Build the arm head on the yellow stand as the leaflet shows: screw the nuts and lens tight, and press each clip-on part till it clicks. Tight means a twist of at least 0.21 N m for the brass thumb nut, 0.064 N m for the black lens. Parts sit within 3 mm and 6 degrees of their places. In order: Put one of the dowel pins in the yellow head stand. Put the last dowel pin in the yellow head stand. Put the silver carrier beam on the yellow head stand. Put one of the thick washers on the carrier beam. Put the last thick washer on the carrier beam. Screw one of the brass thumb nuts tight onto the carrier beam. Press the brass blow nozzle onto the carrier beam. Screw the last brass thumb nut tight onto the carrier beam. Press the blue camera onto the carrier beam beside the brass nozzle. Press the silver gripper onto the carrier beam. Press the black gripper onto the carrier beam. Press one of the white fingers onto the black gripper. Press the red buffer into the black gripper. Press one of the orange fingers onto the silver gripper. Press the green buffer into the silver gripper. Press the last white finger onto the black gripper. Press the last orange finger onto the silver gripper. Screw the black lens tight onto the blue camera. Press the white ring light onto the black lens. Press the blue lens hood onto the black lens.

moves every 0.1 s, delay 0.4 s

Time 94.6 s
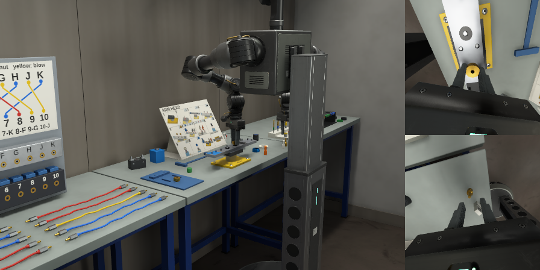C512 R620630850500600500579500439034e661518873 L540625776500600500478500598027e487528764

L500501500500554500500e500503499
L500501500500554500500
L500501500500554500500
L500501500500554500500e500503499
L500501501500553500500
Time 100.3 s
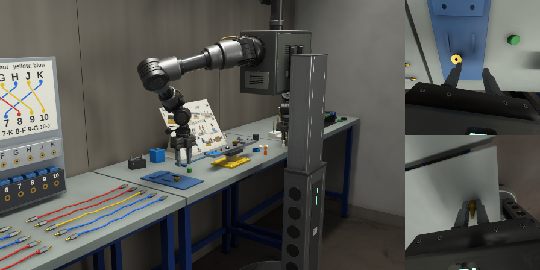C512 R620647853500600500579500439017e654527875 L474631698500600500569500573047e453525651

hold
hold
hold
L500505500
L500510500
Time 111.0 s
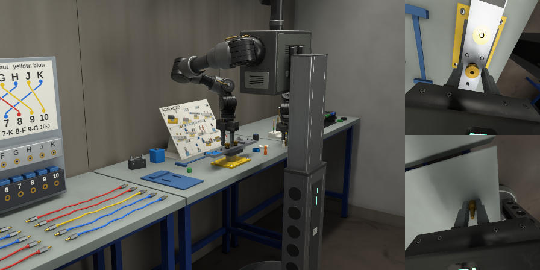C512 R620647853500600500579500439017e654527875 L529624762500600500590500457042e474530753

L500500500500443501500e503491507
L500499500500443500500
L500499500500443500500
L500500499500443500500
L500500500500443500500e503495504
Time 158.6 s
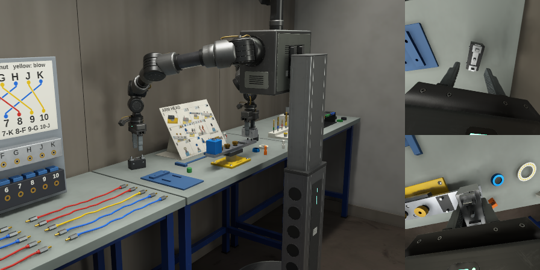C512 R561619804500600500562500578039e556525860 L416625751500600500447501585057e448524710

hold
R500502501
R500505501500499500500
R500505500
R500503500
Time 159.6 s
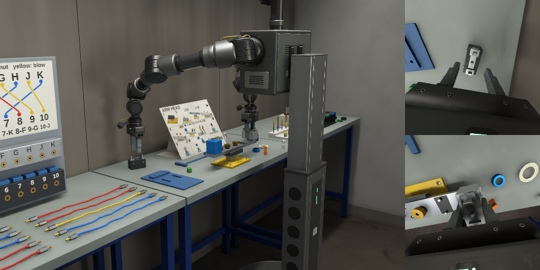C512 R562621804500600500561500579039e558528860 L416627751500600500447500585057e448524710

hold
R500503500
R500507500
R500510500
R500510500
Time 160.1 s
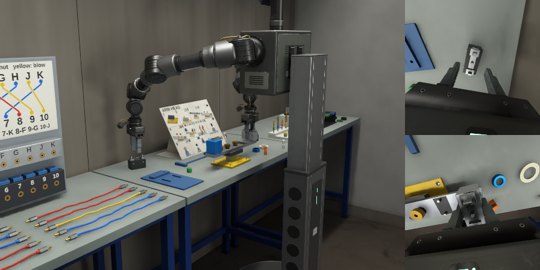C512 R561622804500600500561500579039e558528860 L416627751500600500447500585057e448524710

R500511500
R500510500 L500501501
R500505500 L500506501
R500499500 L500511501
R500498500 L500521500
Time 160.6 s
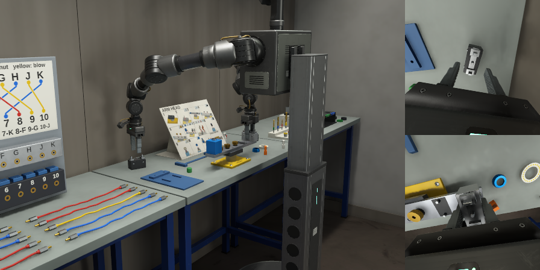C512 R561624804500600500561500579039e559529861 L416627751499600500447500585057e448524710

L500529499
L501531500
L501527500
L501520500
L500512500
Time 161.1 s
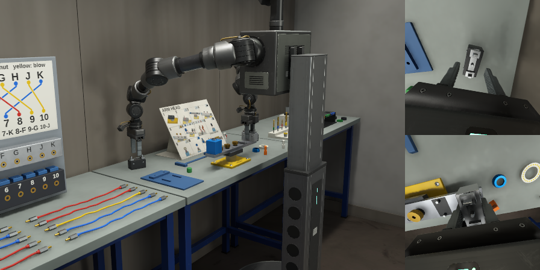C512 R561624804500600500561500579039e558529860 L416635751500600500447500585057e451531713

hold
L500502500
hold
L500500500500500500460
L500500500500500500460
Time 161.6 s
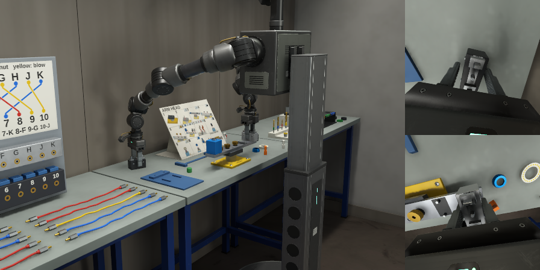C512 R561624804500600500561500579039e558529860 L416645751500600500447500585057e455539718

L500500500500500500460
L501500500500500500460
L501500500500500500490
L501500500500500500490
L501500500500500500490
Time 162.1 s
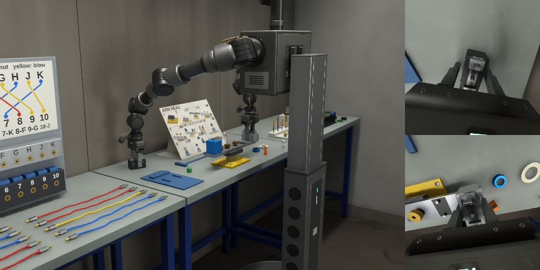C512 R561624804500600500561500579039e558529860 L416645751500600500446500584041e455539718

hold
hold
hold
hold
R500499500500500500512
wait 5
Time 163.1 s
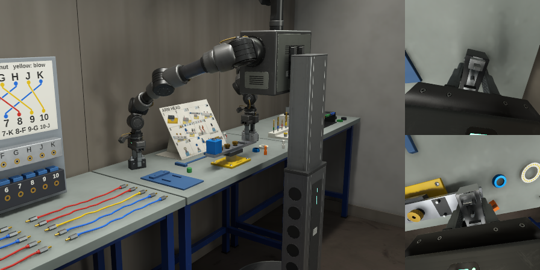C512 R561624804500600500561500579039e558529860 L416645751500600500446500584040e455539718

R500496500 L500496500
R500489500 L500488500
R500477500 L506475502500501500500e487474485
R501464499 L517463504500504500500e482463478
R499461506 L531459508500508500500e484463478
R495468518 L542462511500511499500e489470483
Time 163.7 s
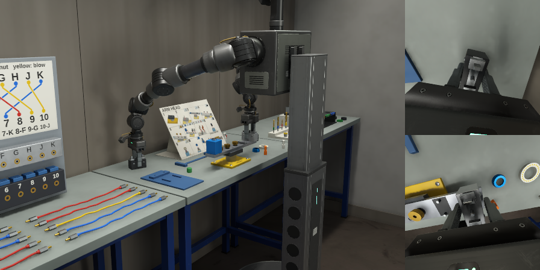C512 R561622804500600500561500579051e557527860 L416643751500600500447500585040e454537717

R490480533 L550470515500513499500e494476490
R486492546 L554478517500514499500e497483498
R484499553499500500487 L555484517500515499500e499489506
R483502554 L555487517500515499500
R482503553e538492519 L556490516500515500500
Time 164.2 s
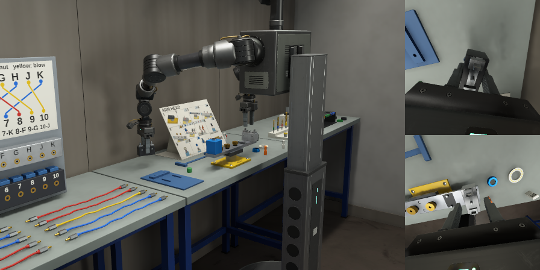C512 R559605811500600500561500579051e561510866 L433625755499600500460500592040e447521707

R483504551501499500500 L555492515500514500500
R483504552 L556493516500514499500
R483505553 L557494517500515499500
R482505554 L557494518500515500500
R483507552 L556494517499515500500
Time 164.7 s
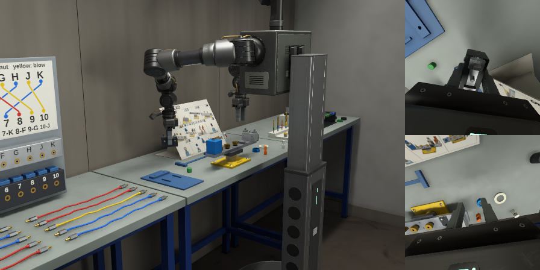C512 R550606839500600500561500579038e583505879 L461619764499600500485500599040e448517714

R483509552e500502500 L556494516499515500500e520499541
R483512551e494504498 L556494516500515499500e523499541
R483515549501499501500 L555494515500514499500e526501540
R484521547 L555494515500514500500e530502541
R485529541 L556494516500515500500e534500542
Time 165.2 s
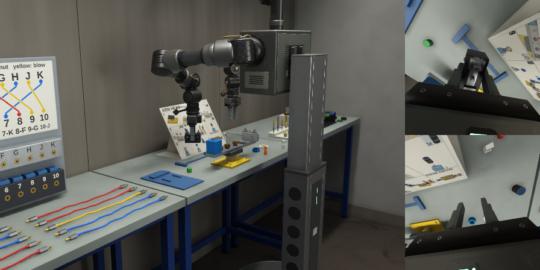C512 R541610867501600499561500579038e589506881 L491617773499600500513500599040e456518733

R489537533 L556494517500515500500
R492536522 L556493517500515500500
R496527510e489527492 L555494516500515500500
R498517501e496519495 L555498515500514499500
R501507498 L552504514500513499500
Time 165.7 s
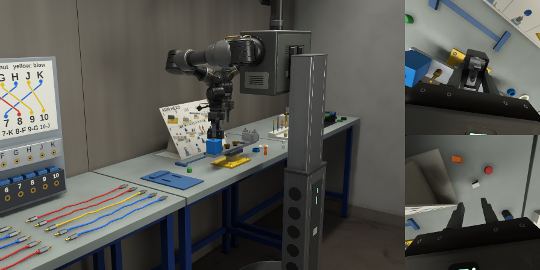C512 R533625892500600499560500580038e580515877 L524614782500600500541500591040e473519755

L540509510501510500500
R500500499500500500500 L523513506501506500500
L508512502
L501506500500501499500
hold
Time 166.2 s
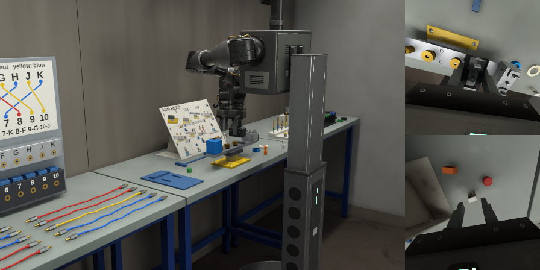C512 R532631893500600500560500580038e578523874 L549616789500600500560500580040e496522770

hold
hold
L501499500500500501500
hold
L500502499
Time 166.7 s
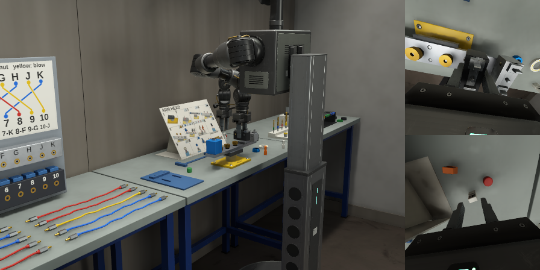C512 R532631893500600500560500580038e578523874 L549619789501600500561500579040e498525770

L499505499
L500505499
L500503500
L500502500
L500502500
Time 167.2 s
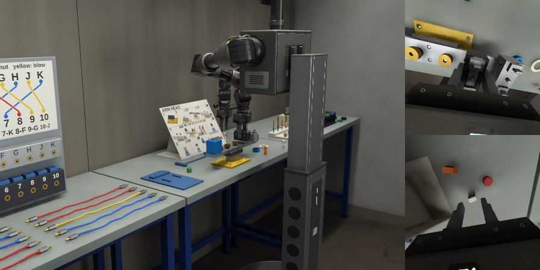C512 R532631893500600500560500580038e578523874 L549620789500600500562500579040e498525771

hold
hold
hold
L501503500
L501508500
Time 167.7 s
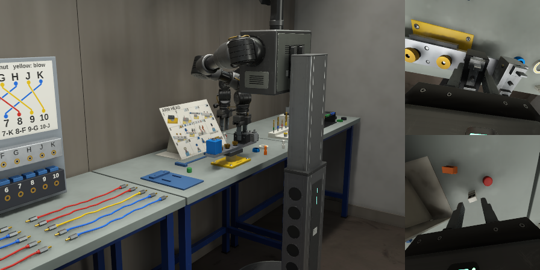C512 R532631893500600500560500580038e578523874 L549622789500600500562500579040e499527770

L500510499
L500511499
L501511499
R500501501500499500500 L501510499
R499503502500496500500 L501505499
R499505502500493500500 L501499499
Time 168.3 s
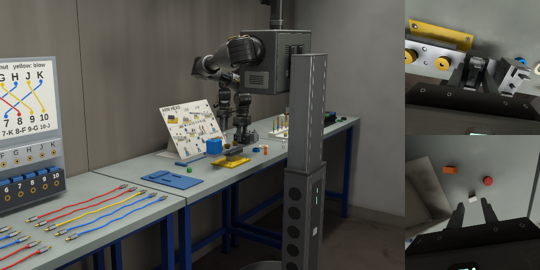C512 R532631893500600500560500580038e577523874 L549624789500600500561500579040e499528770

R500511501500490500500 L501498499
R501517500500489500500
R501525500500492500500e494524491
R501528499e493528489
R501523499
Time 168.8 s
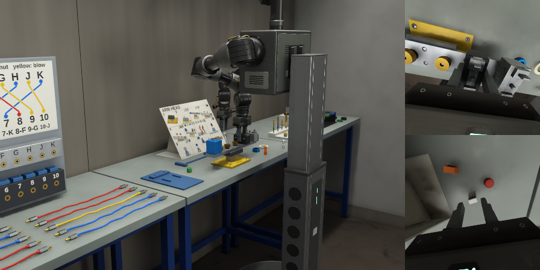C512 R532634893500600500552500585038e576525873 L549624789500600500561500579040e499528770

R500514500
R500506500
hold
hold
R501500500500500500461
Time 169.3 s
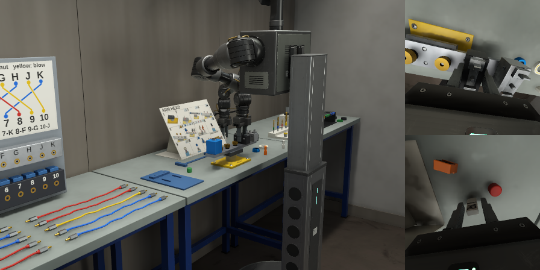C512 R532645894500600500546500589038e573535869 L549624789500600500561500579040e499528770

hold
hold
hold
hold
hold
hold
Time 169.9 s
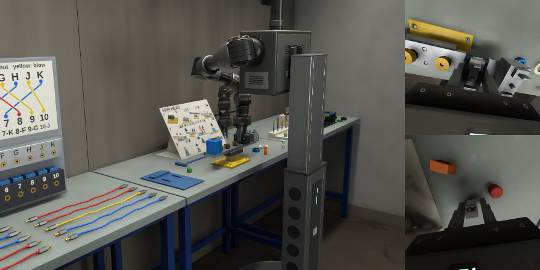C512 R532646894500600500546500589021e573536868 L549624789500600500561500579040e499528770

hold
hold
hold
R500499499
hold
hold
hold
L501499499500500500512
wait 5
R500496499 L499496500
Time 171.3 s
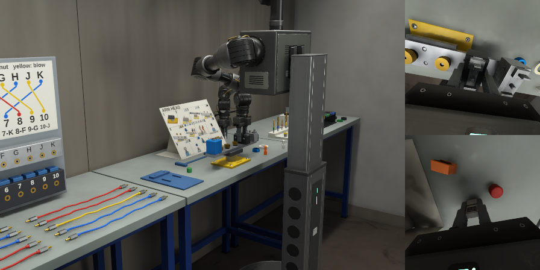C512 R532646893500600500546500589021e573536868 L550623789500600500561500579051e499528770

R501489499 L499488500
R504477497500501500500 L500476500
R511466491500502500500 L500464500
R516461481500503500500 L494461495e489468500
R519463470500503500500 L484467486e481462495
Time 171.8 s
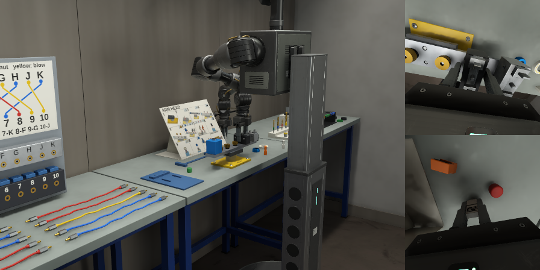C512 R532644893500600500546500589021e574534869 L549621789500600500562500579052e498527770

R517468461499504500500 L472478476e474469488
R513473455499504500500 L462488468e464481479
R510477451499503499500 L457495463e459491472
R508480448500503499500 L455499461e457495467
R506483449500503499500 L458500461499500500489
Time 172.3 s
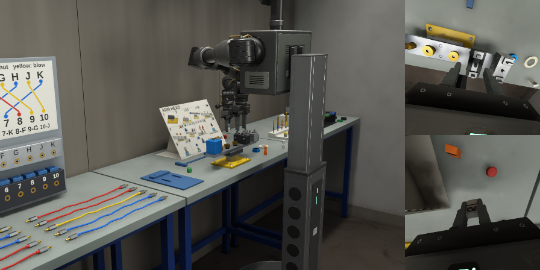C512 R540626882499600500551500586021e589519879 L543604784499600501562500579052e490511769

R506486447499503499500 L460500460
R504487447 L462500460
R503488446499502500500 L462500459
R502488446500502500500e469496488 L462500458
R501489446500502499500e464498485 L462500457
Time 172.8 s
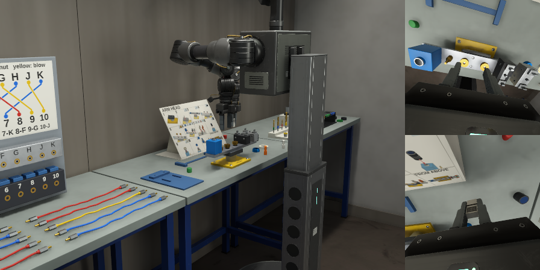C512 R543616858500600501555500583021e590515880 L523603766500600500561500579049e469508751

R500489447500502499500e460498481 L463500455
R500489447499502500500e456493475 L465500455
R500488447500502500500e450485470 L467499455
R500488446e449489464 L468500454
R499490448500502499500e453494461 L469500453
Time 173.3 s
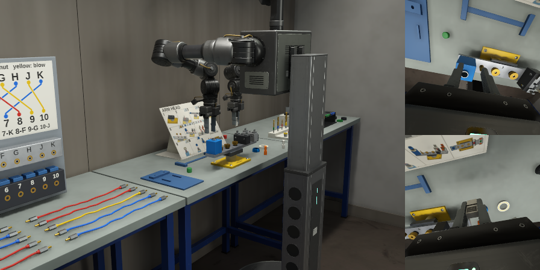C512 R544610827500600500559500581021e573515873 L501603742500600500561500579041e450507722

R498493450e455491457 L470500452
R499499462e465491463 L471499453
R500506477e480500478 L471499452500500500500
R500508491e493506492 L473500452
R501505498e498504499 L476502454
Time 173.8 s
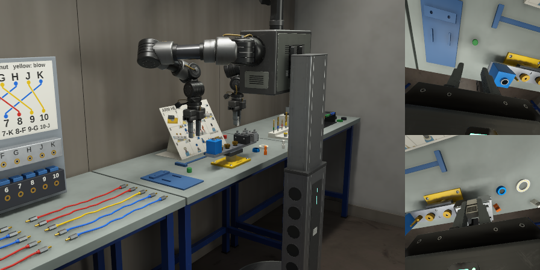C512 R544604802500600500561500579021e547509854 L485603720500600500561500579041e444507681

L481505463
L488509476
L493509488e509508486
Le504507495
hold
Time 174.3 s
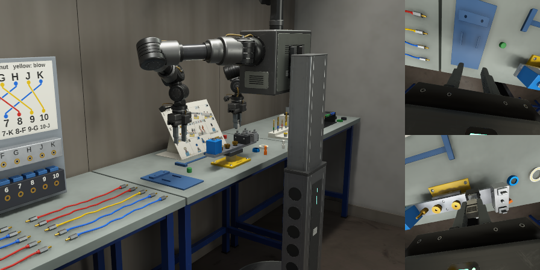C512 R544607793500600500561500579021e542510847 L471604695500600500561500579041e455507642

hold
hold
hold
R500503500
R500506500
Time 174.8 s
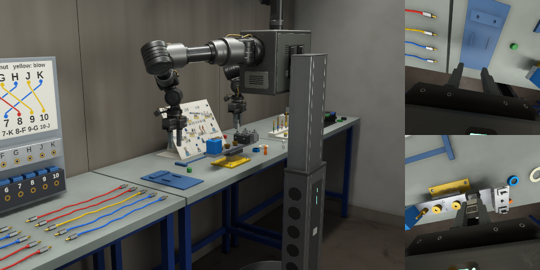C512 R544607793500600500561500579021e542510847 L468606690500600500561500579041e457509638

R500506500
R500504501
R500503500
R501503500
hold
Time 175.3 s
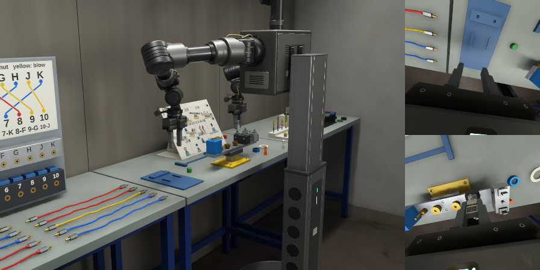C512 R544608793500600500561500579021e542512847 L468606690500600500561500579041e457509638

R500501500
hold
hold
R500505500
R500510500
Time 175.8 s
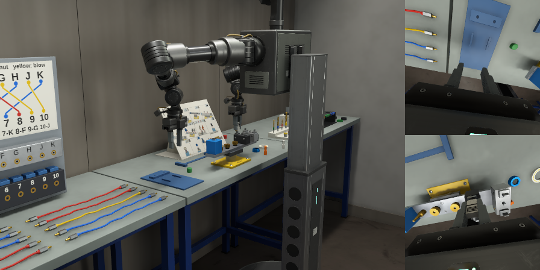C512 R544610793500600500561500579021e542513847 L468606690500600500561500579041e457509638

R500511500
R500510500
hold
R500509500500501500500
R500504500
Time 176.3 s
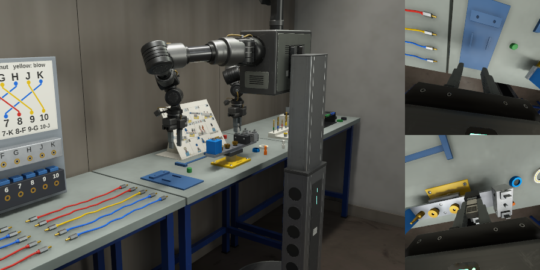C512 R544612793500600500561500579021e543515848 L468606690499600500562500579041e457509638

R500499500
R500498500
hold
hold
hold
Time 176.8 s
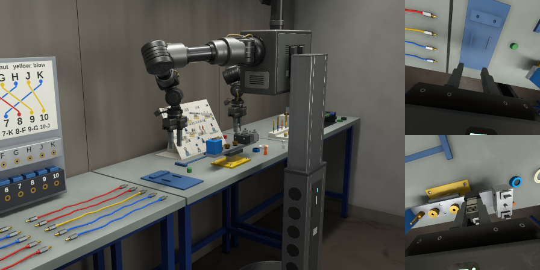C512 R544612793500600500561500579021e543515848 L468607690500600500561500579041e457509638

hold
hold
hold
hold
R500496499
R500492500
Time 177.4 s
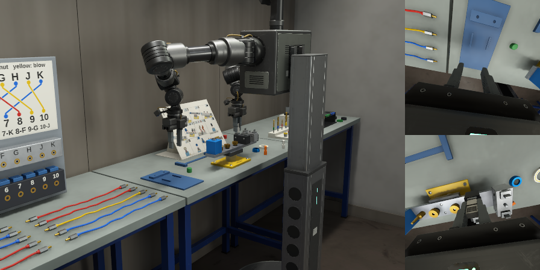C512 R544611793500600500562500579021e543515847 L468606690500600500561500579041e457509638

R500489500
R500489500
hold
hold
R500503500
R500505500
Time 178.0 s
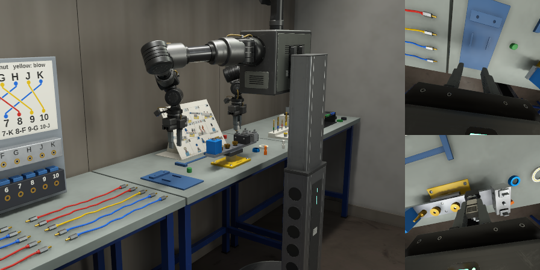C512 R543608793500600500562500579021e542511847 L468606690500600500561500579041e457509638

R500506500
R500506500
hold
hold
R500500500
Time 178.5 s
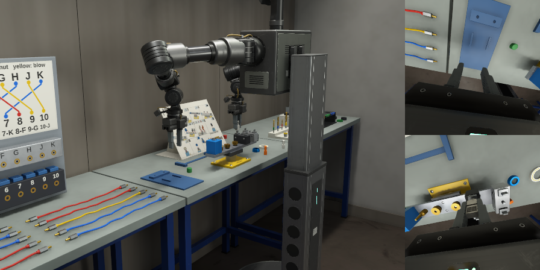C512 R543608793500600500562500579021e542512847 L468606690500600500561500579041e457509638

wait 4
R500501500
hold
hold
hold
R500504500
R500509500
